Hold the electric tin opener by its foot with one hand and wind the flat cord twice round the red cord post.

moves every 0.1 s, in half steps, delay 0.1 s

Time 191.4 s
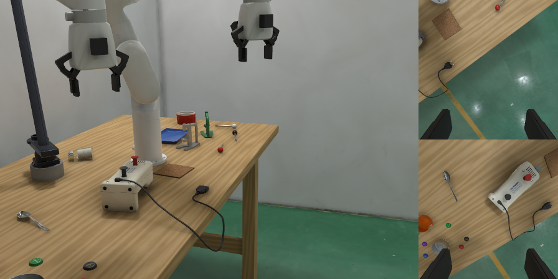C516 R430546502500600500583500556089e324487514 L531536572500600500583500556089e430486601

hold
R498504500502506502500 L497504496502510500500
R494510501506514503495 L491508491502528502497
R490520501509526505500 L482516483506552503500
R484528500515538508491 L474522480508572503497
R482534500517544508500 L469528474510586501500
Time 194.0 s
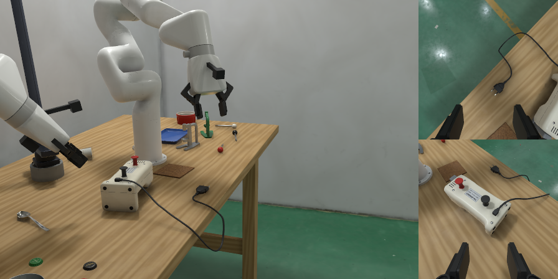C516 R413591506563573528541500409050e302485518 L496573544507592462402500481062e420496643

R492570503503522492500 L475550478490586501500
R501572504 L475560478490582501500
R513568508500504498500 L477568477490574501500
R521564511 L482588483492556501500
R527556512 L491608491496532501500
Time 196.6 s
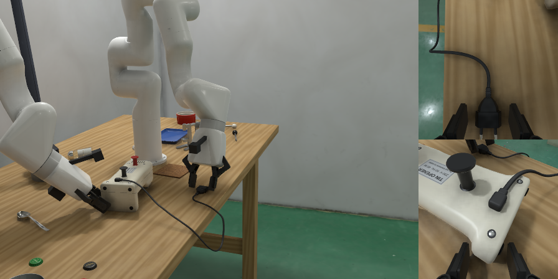C516 R426620511567571524534500406040e338492512 L490621539481589459409500541045e450486598

R500500500500500500460 L500500500500500500460
L500500500500500500464
hold
hold
hold
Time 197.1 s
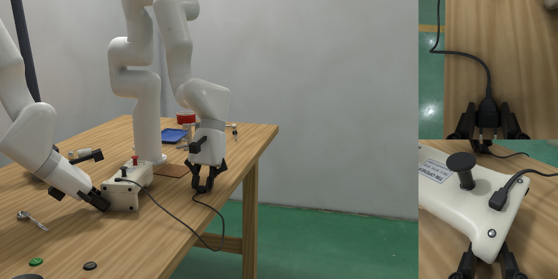C516 R425620511566571524534500406031e338492512 L490621539481589459409500541034e450486598

hold
L497492504504500499500
L498482502506500497500
L499464496511498495500
L497450490513498496500
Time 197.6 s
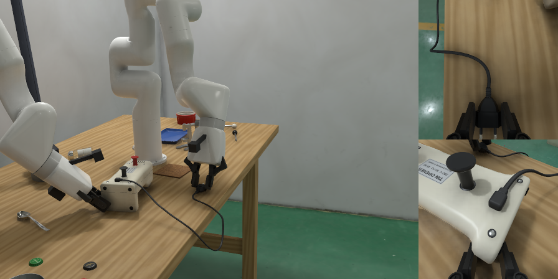C516 R426620511567571524534500406030e338492512 L490619539482591461409500541034e454485610

L498432484515496492500
L494418483521494491500
L496404473528488490500
L491402460532480490500
L485404444533470492500
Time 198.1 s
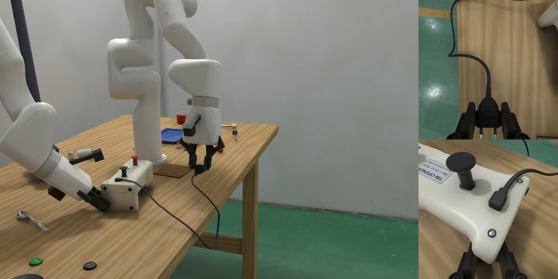C516 R426620511566571524534500406030e338492512 L489597533493598479405500532034e445486624

L479412431531464494500
L476418420525458497500
L473422414516454500500
L472426409508450501500
L472436409504448503500
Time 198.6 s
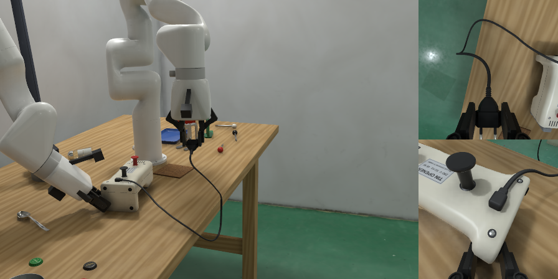C516 R426620511566571524534500406030e338492512 L484578516500600495400500499034e444484611

L470452435502440502500
L469480490500432500500
L462508543500434500500
R500500502 L453524578500444500500
L444542587502456502500
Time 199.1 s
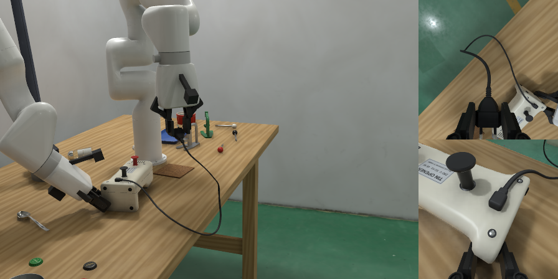C516 R426620511567571524534500406030e338492512 L474572514502600497417500444034e442485615

L439562581504466503500
L436572574506478503500
L433568576504488503500
R500500500 L433552576502502502500
L435542582500516502500
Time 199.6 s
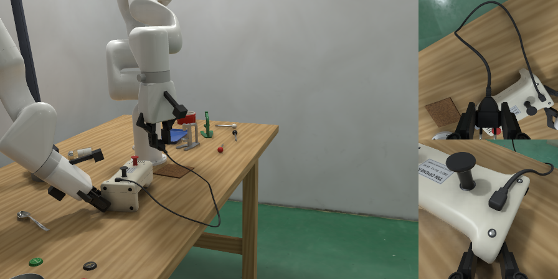C516 R426620511567571524534500406030e338492512 L458588534501600500427501431034e437488631

L437530582500520502500
L435522582
L435516576502500500500
L434512572502486500500
L439508548502466502500
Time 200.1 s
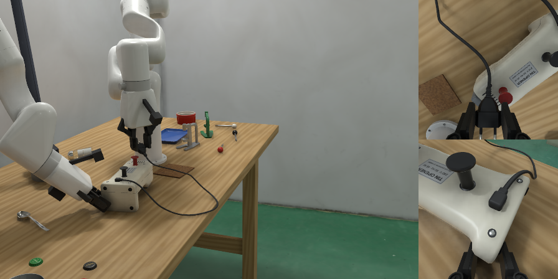C516 R426620511567571524534500406030e338492512 L442594554501600500424501435034e436502657

L450504513502442502500
L459500487502426502500
L463498475500418502500
L467498471500416502500e476478467
L472498468500418502500
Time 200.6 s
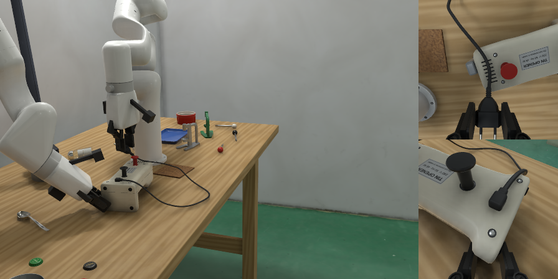C516 R426620511567571524534500406030e338492512 L431594553500600500476501403034e431501655

L479498463500420502500
L485498458498420500500
L492500457498420500500
L496500455498420500500
L502500454500420500500
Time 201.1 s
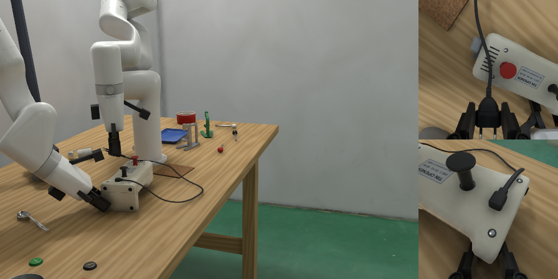C516 R426620511567571524534500406030e338492512 L428594543500600500546500411034e424494642

L510498455500420500500
L518500458500420500500
L523500461498420500500
L527500463498420500500
L533498468498420500500
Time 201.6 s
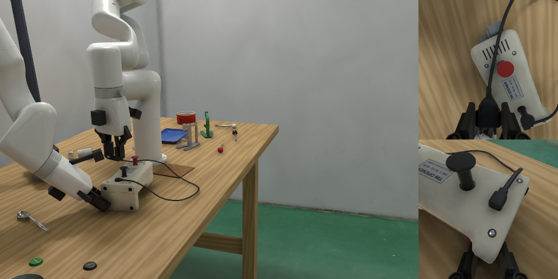C516 R426620511567571524534500406030e338492512 L431594533500600501590500455034e419491629

L543500467502434500500
L556500455506464499500
L564502442510488497500
L568502430510500497500
L566504426508506497500
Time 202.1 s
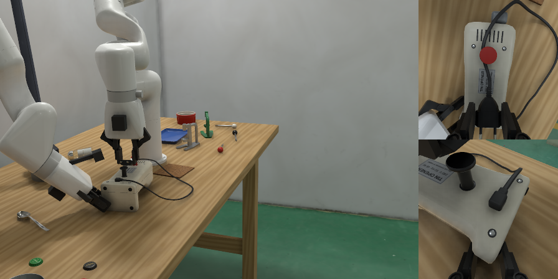C516 R426620511567571524534500406030e338492512 L446595520500600507600501491034e427486609

L566502416504510499500
L561500407502512498500
L560500401500512498500
L556502397498512500500e603534421
L550502396498510500500
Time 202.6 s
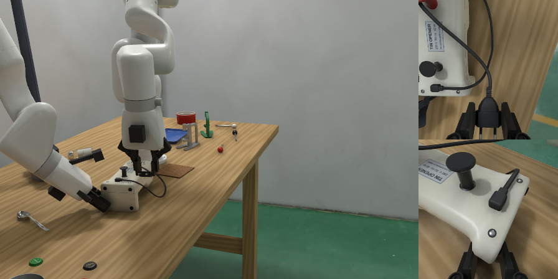C516 R426620511567571524534500406030e338492512 L461595496501600509598501483034e456489588

L537502408
R500500502 L526502429500504498500
L514502455
L505500478
hold
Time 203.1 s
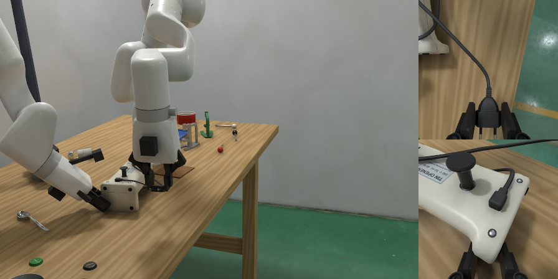C516 R426620511567571524534500406030e338492512 L467596481501600510598501479034e466497575

hold
L500498500498500500500
hold
hold
hold
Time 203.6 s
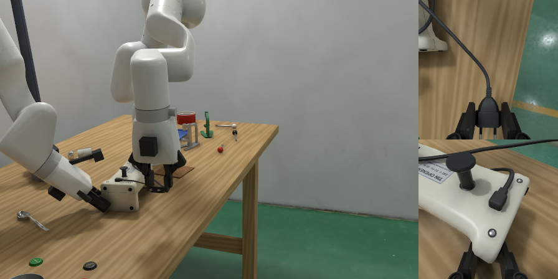C516 R426620511567571524534500406030e338492512 L467595481502600508598500479034e465497576

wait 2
L504500484498500500500
L510502467496500499500
L517504446494498501500
L521504432492498501500
L519502432490498501500
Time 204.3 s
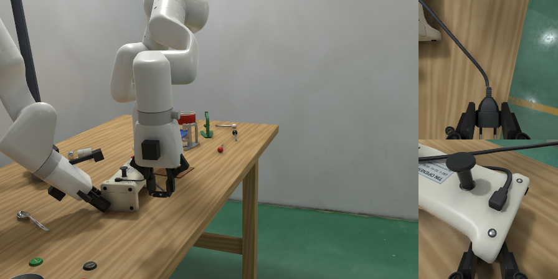C516 R426620511567571523533500405030e338492512 L470597470501600506598501481034e468502570

L515500446490498501500
L509496465
hold
R497502508
hold
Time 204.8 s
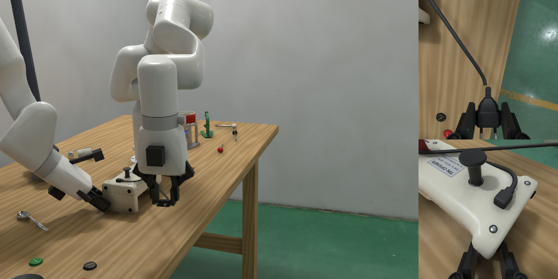C516 R426620511567571522532499405030e338492512 L472597465500600503598500482034e469505566

hold
L500494514500508498500e505494511
L499494536504516499500
L501490565508530497500
L499488587513540496500
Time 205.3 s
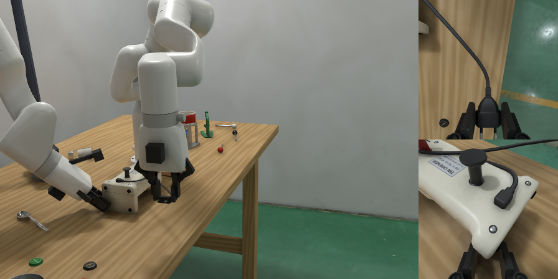C516 R426620511567571523533499406030e338492512 L472596472502600505596500471034e469502570

L499484599511552495500
L497480598508558497500
L497478596506562499500
L494472592504566501500
L493470586502570500500
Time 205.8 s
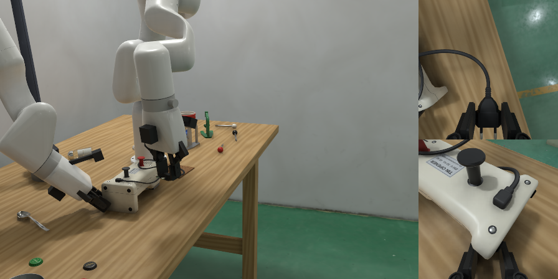C516 R425620511567571524534499406030e338492512 L472590496509599508569499428034e457489589

L493468580500572500500
L494466576500574500500
L495464568500572500500
L496468558502562500500
L495474540502548500500
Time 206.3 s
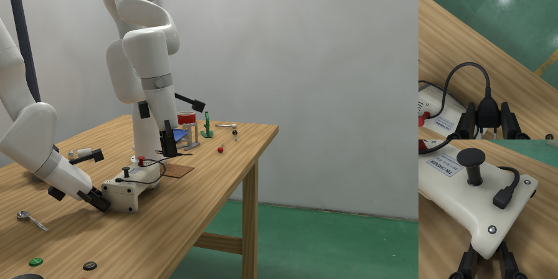C516 R426620511567571524534500406030e338492512 L470582514512599501515499401034e427486607

L497488522502526500500
hold
hold
hold
L482482496499500504500
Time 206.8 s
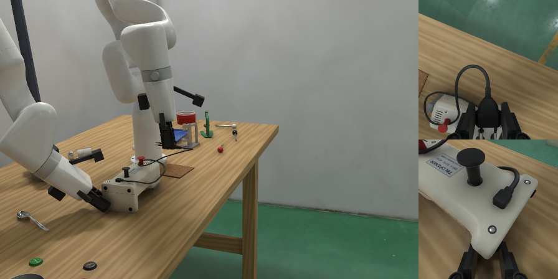C516 R426620511567571524534500406030e338492512 L470580517512599500504500400034e424487610

L465460491499500510500
L443432486500502514500
L431420491502504516500
L426404496500504514500
L430400507502504512500e474510525
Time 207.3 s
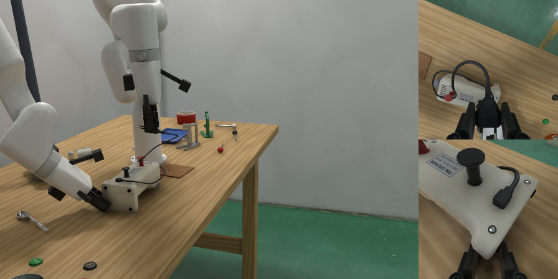C516 R426620511567571524534500406030e338492512 L454562515502600499501499400034e420488616

L443398521503504510500
L449396532501506504500
L458396539502506500500
L460396543502508500500
L459398549502508500500
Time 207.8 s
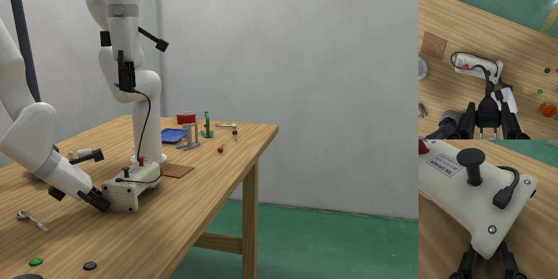C516 R426620511567571524534500406030e338492512 L443536524499600499496499400034e414491624

L457400553502508498500
L452402556503508496500
L452408560503510496500
L447416566502512498500
L442422571502512498500
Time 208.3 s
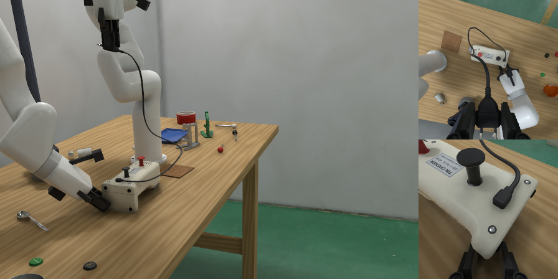C516 R426620511567571524534500406030e338492512 L432515537502600499488499401034e411495631

L438430572502512498500
L436442568
L441496536502492500500
L447552503503474504500
L456592482503462508500e452534512
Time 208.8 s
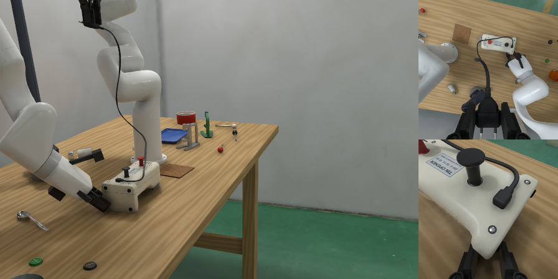C516 R426620511567571524534500406030e338492512 L416512548501600500494500400034e408499637

L464598479501456508500e446542513
L468602482499456508500
L474604482497458508500
L478608485497458506500
L485608490497460504500
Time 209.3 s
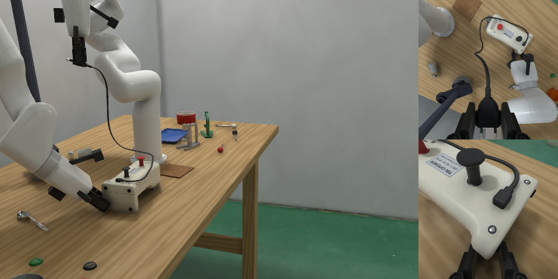C516 R426620511567571524534500406030e338492512 L409535544496600499526501404034e396510641

L494610499498462502500
L503610506498464500500
L511612512498466500500e466568526
L520612517500468498500
L529610522500470498500
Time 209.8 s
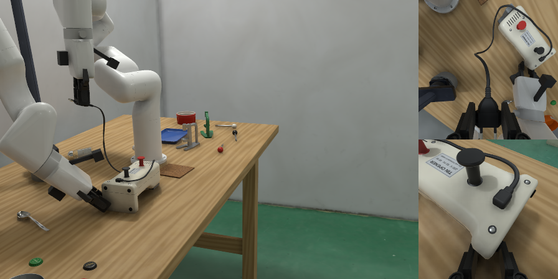C516 R426620511567571524534500406030e338492512 L410563546496600498554500416034e387525646

L535604527500474498500
L533584527501480496500
L525560522503486496500
L515530512e495520505
hold
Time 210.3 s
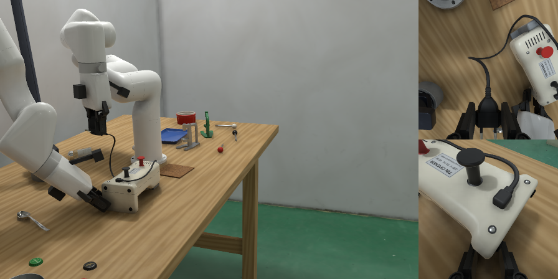C516 R426620511567571524534500406030e338492512 L417581551499600499567500425034e386535652

L500500500
hold
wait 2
L496478497500506500500
L493454495500516500500
L487424490500526500500
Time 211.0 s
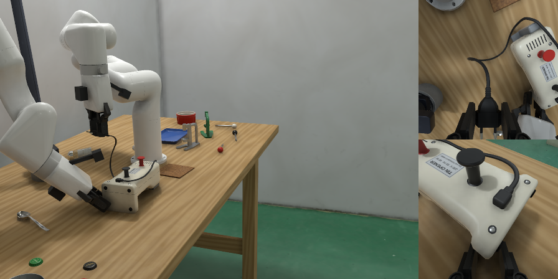C516 R426620511567571524534500406030e338492512 L416579551499600499564500424034e386533651

L485406488500532500500
L482390485500536500500
L482390485502536500500e520440474
L480390485502534500500
L476394481502530500500
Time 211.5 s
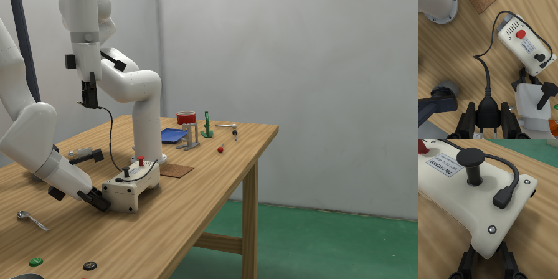C516 R426620511567571524534500406030e338492512 L412554548498600499540500408034e391519646

L474416468500518500500
L478452457500504500500
L493504445500482500500
L515544435500462500500
L537564432500452502500
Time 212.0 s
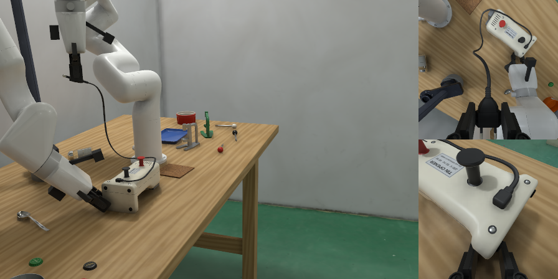C516 R426620511567571524534500406030e338492512 L408542538499600499537500407034e392511635

L555560435497452506500e475502444
L574550443491458509500
L591540454488464513500
L602536459486468512500
L606536464487472510500
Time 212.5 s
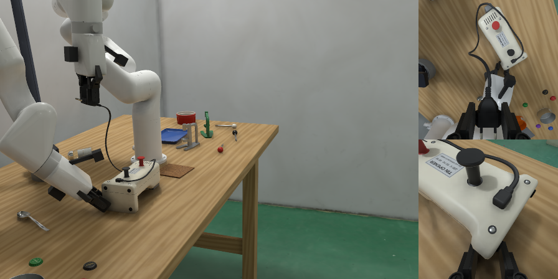C516 R426620511567571524534500406030e338492512 L427555522491599493570501428034e389508622

L604540461491478505500
L602546459498482500500e523472432
L601552457503484496500e530470423
L599552457503488494500e541470423
L599554457507490493500e551470422
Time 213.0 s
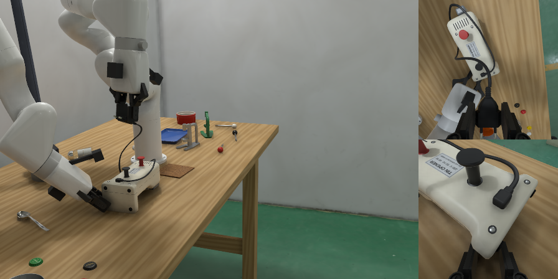C516 R426620511567571524534500406030e338492512 L452567511491599491580501439034e397500605

L592554458509492491500e555476421
L575548466509494491500
L556534475505498491500
L530520486
L513508496501500496500
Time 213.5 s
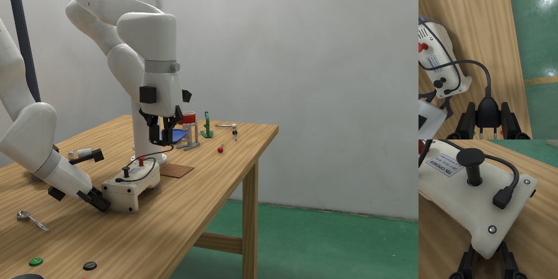C516 R425620511567571524534500406030e338492512 L469576503497600497582500442034e408496590

hold
hold
hold
hold
hold
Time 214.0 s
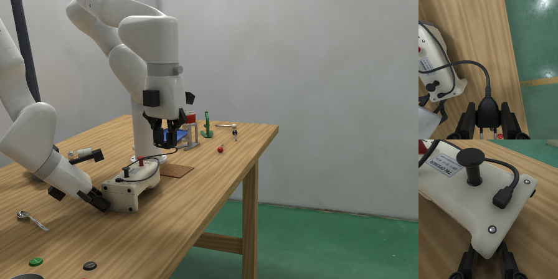C516 R426620511567571524534500406030e338492512 L469576503498600497582500442034e408496590

hold
L506514489502492498500
L512526473504484499500
L518540454506476497500
L526546441507472495500
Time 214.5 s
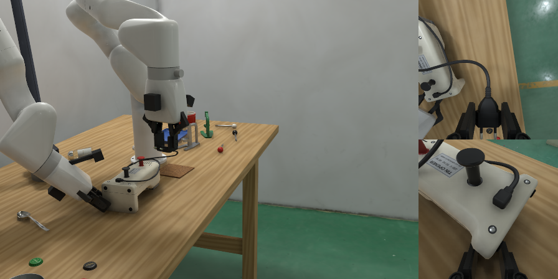C516 R426620511567571524534500406030e338492512 L472581499499600500587500451034e410497583

L527550431509470495500
L532546424507472495500
L531538417506476497500
L529532419504480497500
L523522430504486499500
